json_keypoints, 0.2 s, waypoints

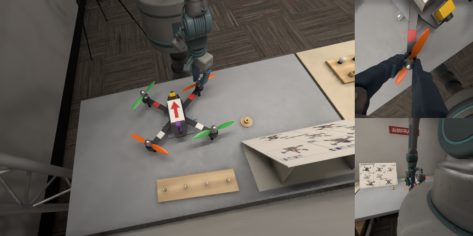R 432 -99 116, -1 -1 -100, -97 -26 1, 22. Base. Camera 846 -328 684, -45 10 -89, 45 89 -12
{"arm": {"points": [432.8, -98.5, 235.9, 452.6, -93.9, 115.7, 411.6, -104.8, 116.0]}, "base": [0.0, 0.0, 0.000]}

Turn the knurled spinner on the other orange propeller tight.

{"arm": {"points": [434.4, -89.2, 235.6, 442.7, -95.3, 115.6, 427.6, -82.2, 115.6]}, "base": [0.1, -0.2, 0.000]}
